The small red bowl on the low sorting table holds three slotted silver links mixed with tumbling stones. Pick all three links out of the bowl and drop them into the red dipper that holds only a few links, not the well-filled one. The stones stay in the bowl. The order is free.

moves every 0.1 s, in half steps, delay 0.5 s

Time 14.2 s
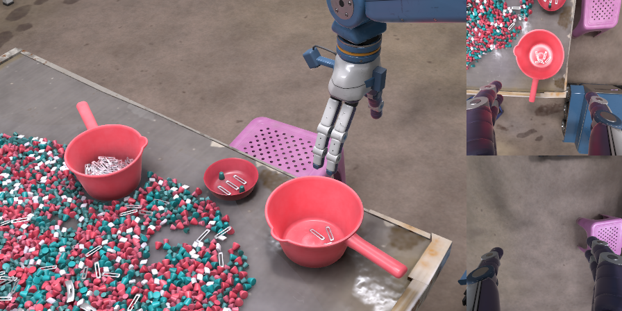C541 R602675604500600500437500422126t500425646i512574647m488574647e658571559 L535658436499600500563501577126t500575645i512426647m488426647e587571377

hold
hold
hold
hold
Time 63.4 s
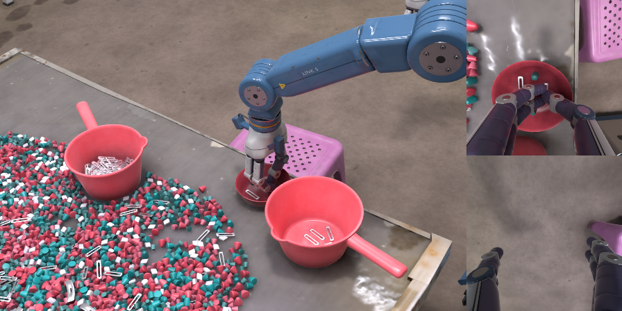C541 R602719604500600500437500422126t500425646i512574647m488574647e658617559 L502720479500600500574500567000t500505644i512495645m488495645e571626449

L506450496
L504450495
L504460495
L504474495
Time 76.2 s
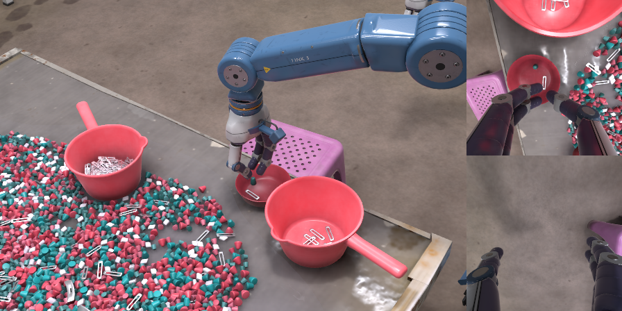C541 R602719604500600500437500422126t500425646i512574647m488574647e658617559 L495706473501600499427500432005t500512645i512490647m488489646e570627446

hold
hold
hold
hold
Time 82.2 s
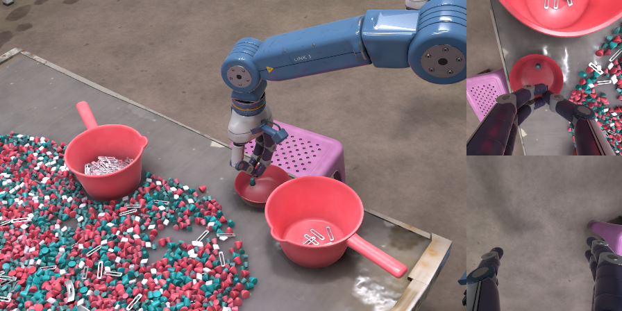C541 R602719604500600500437500422126t500425646i512574647m488574647e658617559 L495706474499600500427500431000t500505644i512496645m488496646e571624445

hold
hold
hold
hold
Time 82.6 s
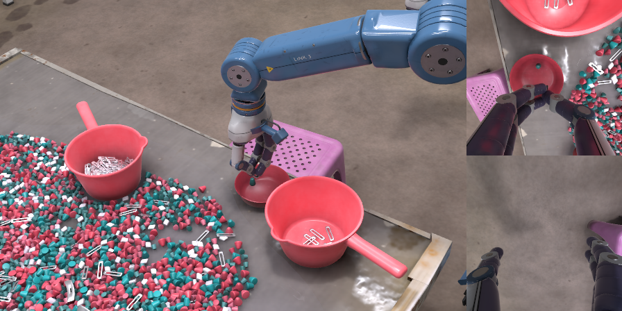C541 R602719604500600500437500422126t500425646i512574647m488574647e658617559 L495706474499600500427500431000t500505644i512496645m488496646e571624445

hold
hold
hold
hold
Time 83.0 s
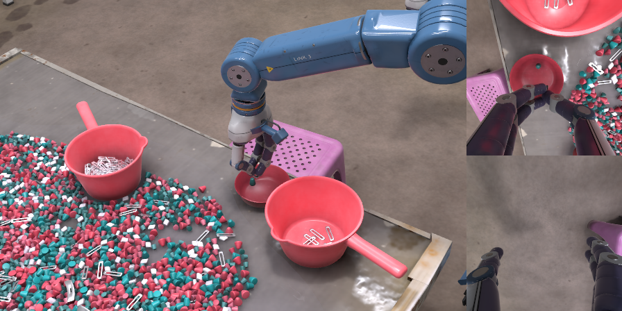C541 R602719604500600500437500422126t500425646i512574647m488574647e658617559 L495706474499600500427500431000t500505644i512496645m488496646e571624445

hold
hold
hold
hold
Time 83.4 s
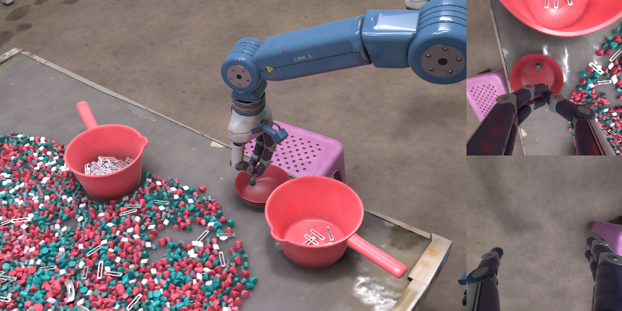C541 R602719604500600500437500422126t500425646i512574647m488574647e658617559 L495706474499600500427500431000t500505644i512496645m488496646e571624445

hold
hold
hold
hold
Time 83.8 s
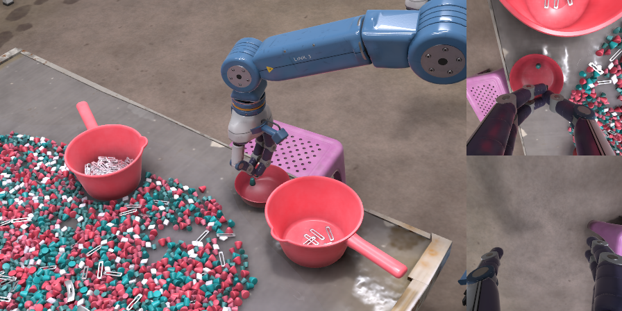C541 R602719604500600500437500422126t500425646i512574647m488574647e658617559 L495706474499600500427500431000t500505644i512496645m488496646e571624445

hold
hold
hold
hold
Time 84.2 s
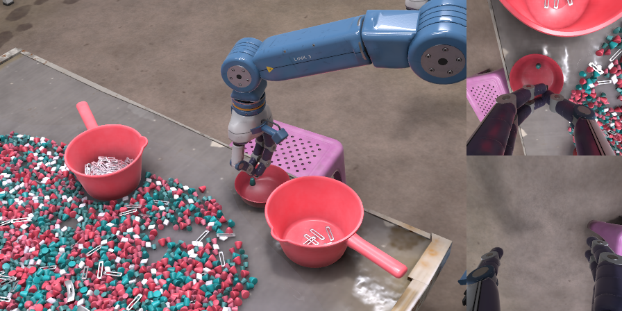C541 R602719604500600500437500422126t500425646i512574647m488574647e658617559 L495706474499600500427500431000t500505644i512496645m488496646e571624445

hold
hold
hold
hold
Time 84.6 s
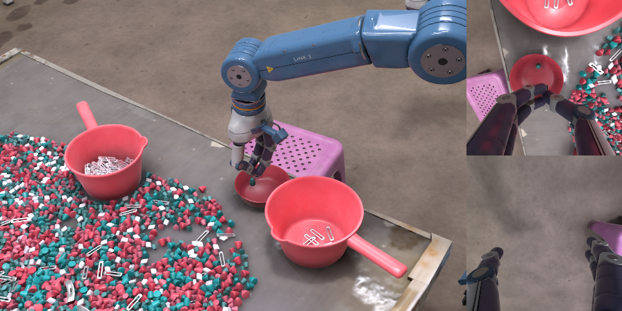C541 R602719604500600500437500422126t500425646i512574647m488574647e658617559 L495706474499600500427500431000t500505644i512496645m488496646e571624445

hold
hold
hold
hold
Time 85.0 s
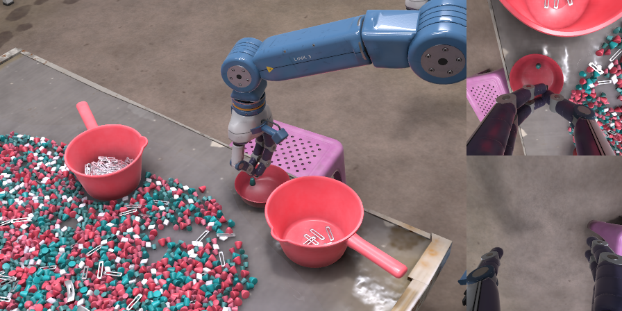C541 R602719604500600500437500422126t500425646i512574647m488574647e658617559 L495706474499600500427500431000t500505644i512496645m488496646e571624445

hold
hold
hold
hold
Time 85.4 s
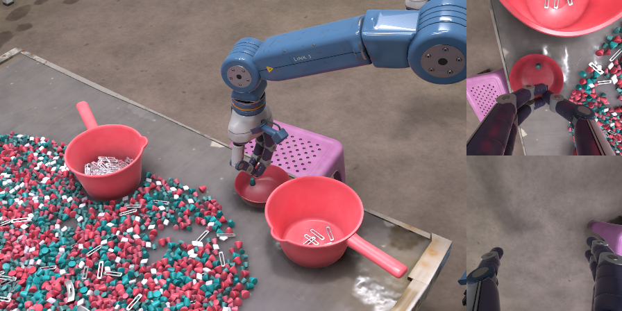C541 R602719604500600500437500422126t500425646i512574647m488574647e658617559 L495706474499600500427500431000t500505644i512496645m488496646e571624445

hold
hold
hold
hold
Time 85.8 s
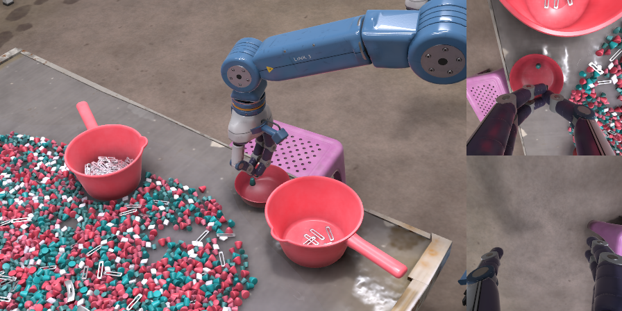C541 R602719604500600500437500422126t500425646i512574647m488574647e658617559 L495706474499600500427500431000t500505644i512496645m488496646e571624445

hold
hold
hold
hold
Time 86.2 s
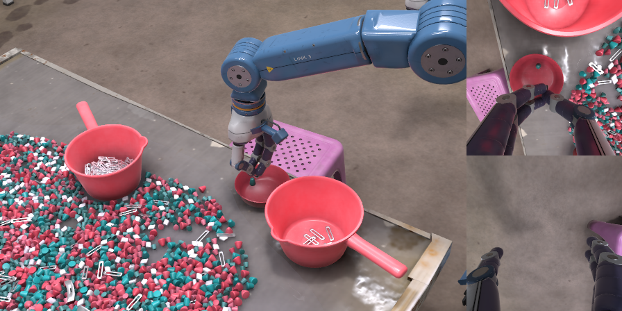C541 R602719604500600500437500422126t500425646i512574647m488574647e658617559 L495706474499600500427500431000t500505644i512496645m488496646e571624445

L515478487500504500500
L523460476500508500500
L535442459500510500500
L547440445500512500500
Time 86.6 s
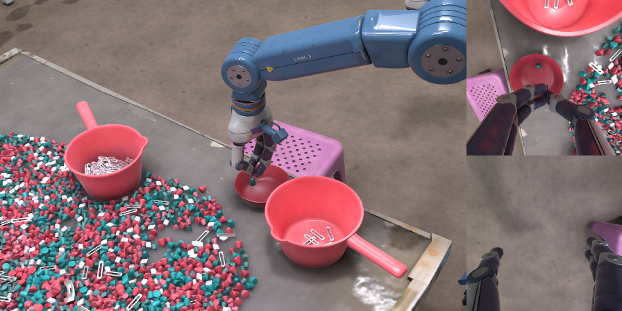C541 R602719604500600500437500422126t500425646i512574647m488574647e658617559 L495706474499600500427500431000t500505644i512496645m488496646e571624445

L559448428500514500500
L568464415498514499500
L572494410498514499500
L570522414498514499500
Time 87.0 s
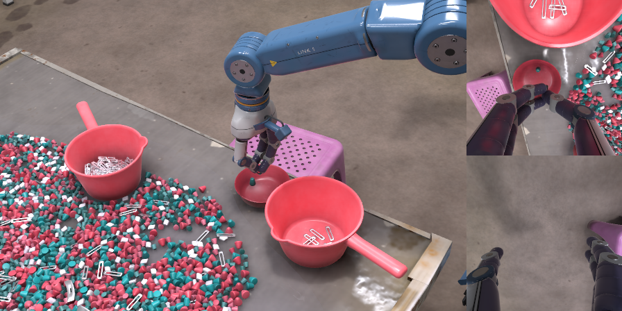C541 R602719604500600500437500422126t500425646i512574647m488574647e658617559 L499699470499600501424500435000t500505644i512496645m488496646e573614440

L560548431497514496500
L542560449497514496500m500519490
L525556467496512498500t500483490i500513493m500513493
L513540482498508499500t500496497i500503498m500503498
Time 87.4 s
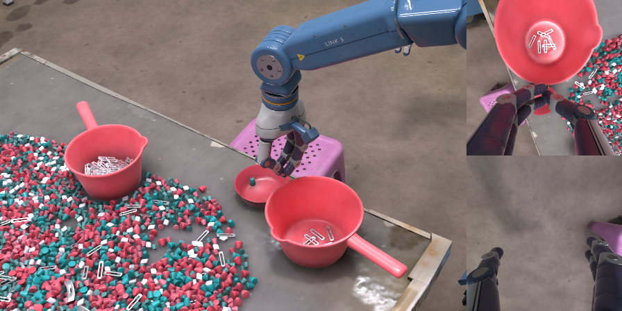C541 R602719604500600500437500422126t500425646i512574647m488574647e658617559 L512693454498600501417499444000t500505644i512496646m488496646e580599417

L509522491t500506501i500495501m500495501
Lt500507502i500494501m500493501
Lt500507502m500494501
Lt500503501
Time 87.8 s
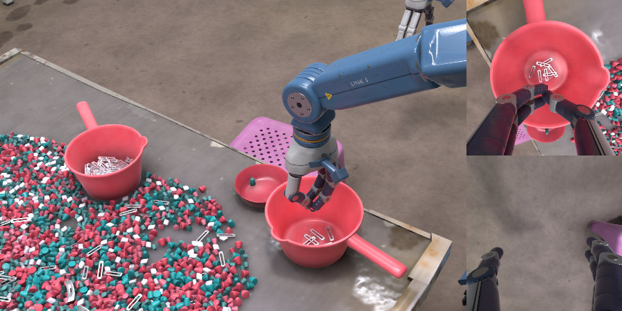C541 R602719604500600500437500422126t500425646i512574647m488574647e658617559 L521705443499600501412500453000t500505644i512495646m488496646e580603402

hold
hold
L505496494
hold
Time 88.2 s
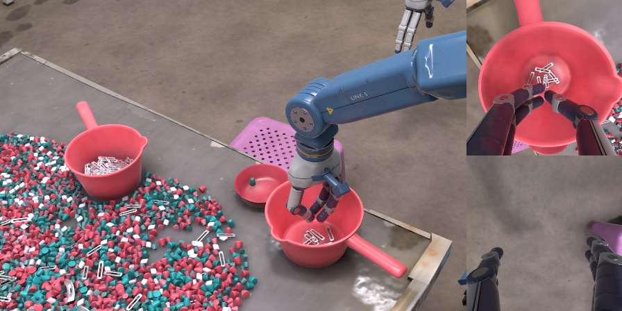C541 R602719604500600500437500422126t500425646i512574647m488574647e658617559 L521707443500600501411500454003t500511645i512491646m488490647e580604402

hold
hold
hold
hold
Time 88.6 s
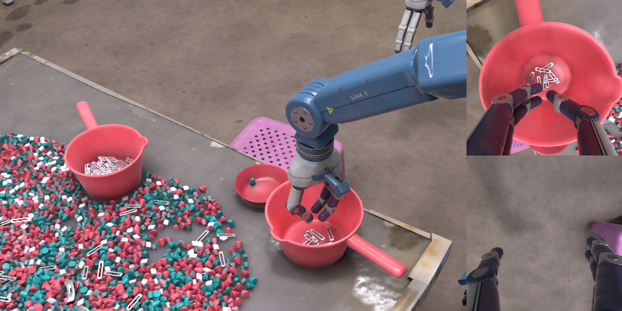C541 R602719604500600500437500422126t500425646i512574647m488574647e658617559 L521707443500600500411500454005t500512646i512490647m488489647e580604402

hold
L504494497t500501500i500499500m500499500
L504470502499502502500t500508500i500492500m500493500
L501446512498506504500
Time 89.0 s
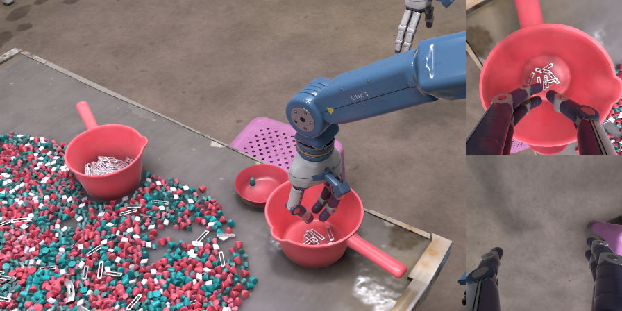C541 R602719604500600500437500422126t500425646i512574647m488574647e658617559 L521707443500600501411500454005t500512646i512490647m488489647e580604402

L500430533498512508500i500494500m500494500
R503498499 L497434552497518512500t500502500
L494450573495524515500
L490474586494526517500
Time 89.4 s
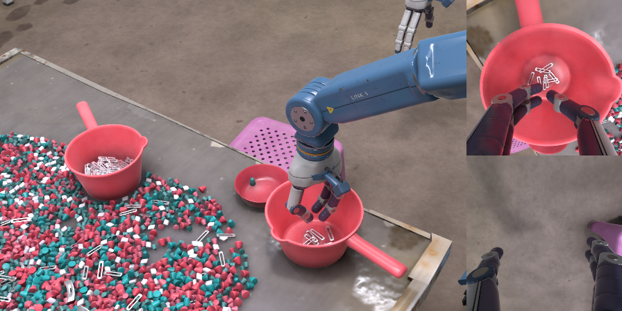C541 R602720604500600500437500422126t500425646i512574647m488574647e658617559 L521705443499600500411500455009t500513646i512488647m488488647e580603402

L488502594496528518500
L491526589496526518500
L493546570497524516500
L494558548498520513500
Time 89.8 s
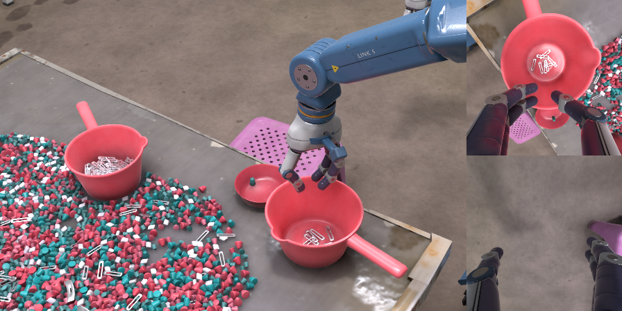C541 R602719604500600500437500422126t500425646i512574647m488574647e658617559 L520692454491600498406491466020t500519646i512482647m488482647e584594412

L498560528500514509500
L500548513502508505500
L503528504
hold
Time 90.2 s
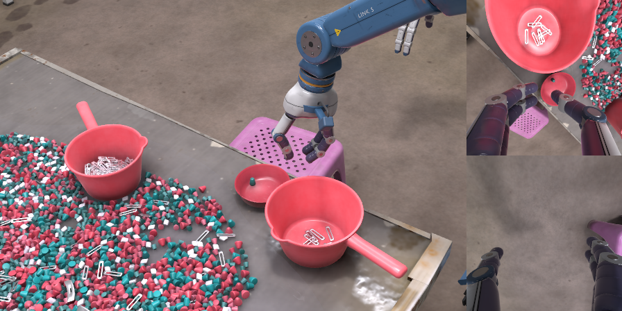C541 R602720604500600500437500422126t500425646i512574647m488574647e658617559 L517696472479598496404478485020t500519646i512482647m488482647e585592434

hold
hold
hold
hold
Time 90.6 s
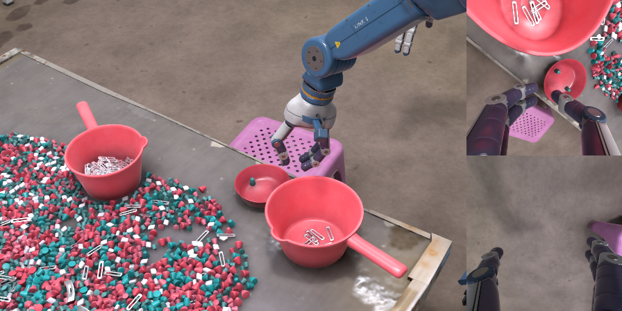C541 R602719604500600500437500422126t500425646i512574647m488574647e658617559 L516706477474597497404474492020t500519646i512482647m488482647e583597440

L502498496
hold
hold
hold
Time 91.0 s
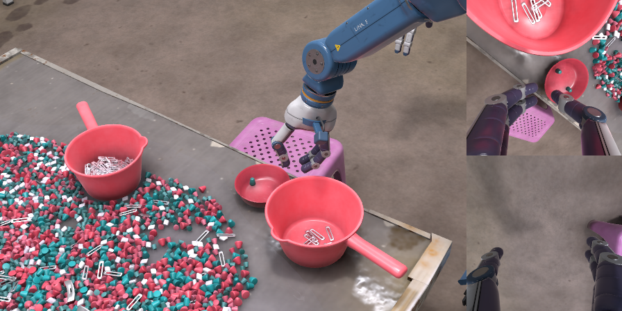C541 R602719604500600500437500422126t500425646i512574647m488574647e658617559 L516707477474597498404474492020t500519646i512482647m488482647e583597440

hold
hold
hold
hold
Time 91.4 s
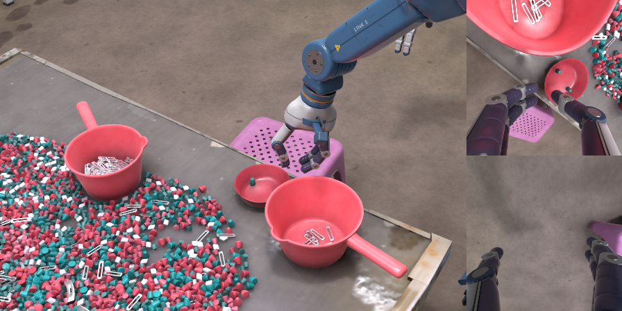C541 R602719604500600500437500422126t500425646i512574647m488574647e658617559 L516707477474597498404474492020t500519646i512482647m488482647e583597440

hold
hold
hold
hold
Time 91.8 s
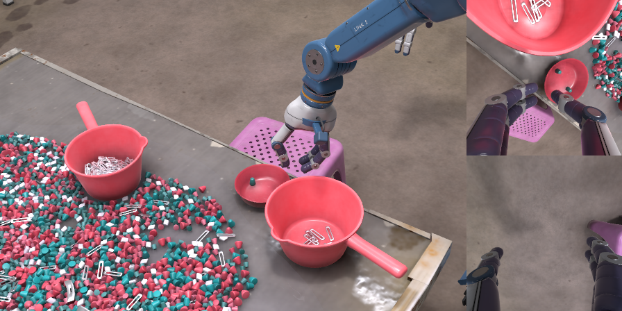C541 R602719604500600500437500422126t500425646i512574647m488574647e658617559 L516707477474597498404474492020t500519646i512482647m488482647e583597440

hold
hold
hold
hold
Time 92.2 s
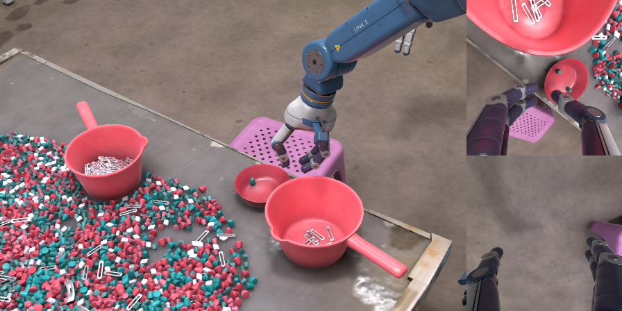C541 R602719604500600500437500422126t500425646i512574647m488574647e658617559 L516707477474597498404474492020t500519646i512482647m488482647e583597440

hold
hold
hold
hold
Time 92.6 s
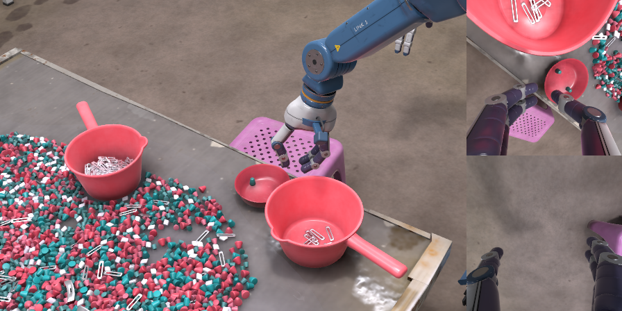C541 R602719604500600500437500422126t500425646i512574647m488574647e658617559 L516707477474597498404474492020t500519646i512482647m488482647e583597440

hold
hold
hold
hold
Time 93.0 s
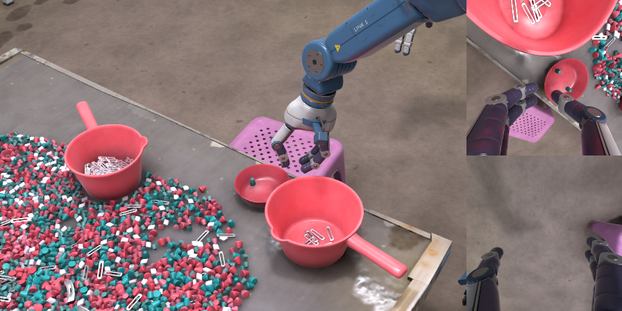C541 R602719604500600500437500422126t500425646i512574647m488574647e658617559 L516707477474597498404474492020t500519646i512482647m488482647e583597440

hold
hold
hold
hold
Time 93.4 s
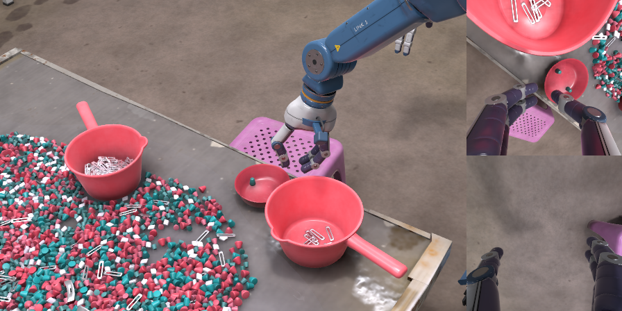C541 R602719604500600500437500422126t500425646i512574647m488574647e658617559 L516707477474597498404474492020t500519646i512482647m488482647e583597440

hold
hold
hold
hold
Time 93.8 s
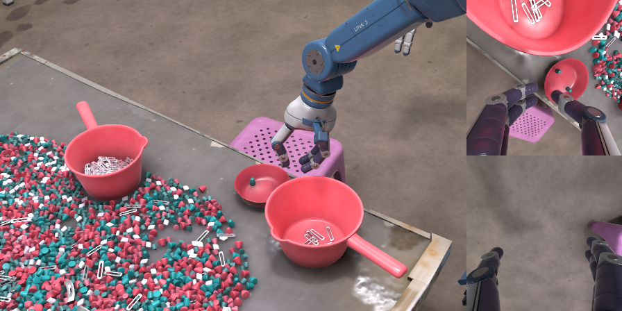C541 R602719604500600500437500422126t500425646i512574647m488574647e658617559 L516707477474597498404474492020t500519646i512482647m488482647e583597440

hold
hold
hold
L495514496499498502500
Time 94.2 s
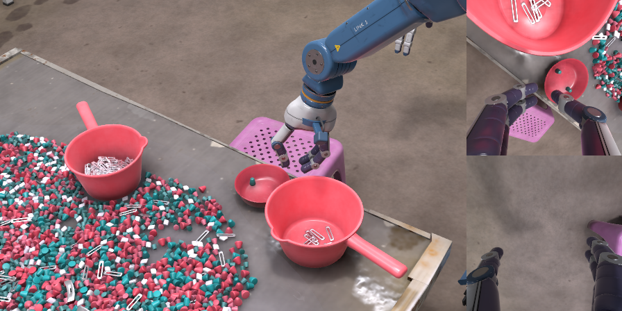C541 R602719604500600500437500422126t500425646i512574647m488574647e658617559 L516707477474597498404474492020t500519646i512482647m488482647e583597440

L490530493
L490538493
L492536494
L495528496
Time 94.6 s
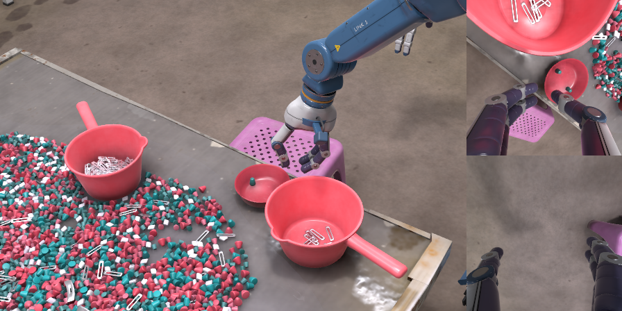C541 R602719604500600500437500422126t500425646i512574647m488574647e658617559 L516707477474597498404474492020t500519646i512482647m488482647e583597440

L497522496
L499512497
L499506497
hold
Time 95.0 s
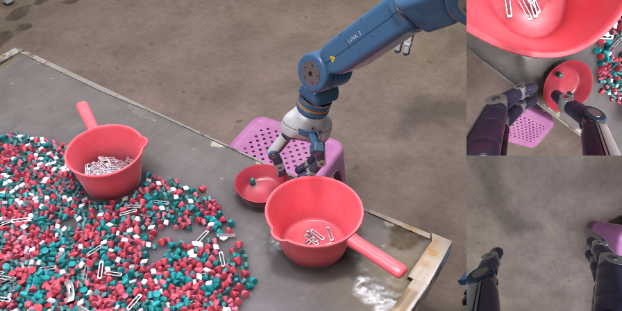C541 R602719604500600500437500422126t500425646i512574647m488574647e658617559 L513715476474597497404474491020t500519646i512482647m488482647e580602442

L504500497
L504498497
Lt500495500i500505500m500505500
hold
